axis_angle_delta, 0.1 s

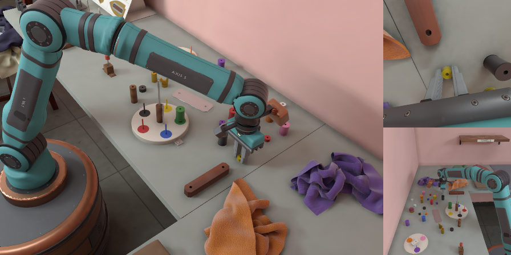R 586 -598 15, 0 0 -100, 0 100 0, 20. Base. Camera 28 -1089 817, 44 58 -69, 82 -58 3

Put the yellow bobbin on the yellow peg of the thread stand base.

position: 0.0 0.0 0.3; gripper: 0.0
base: 0.0 0.0 0.0
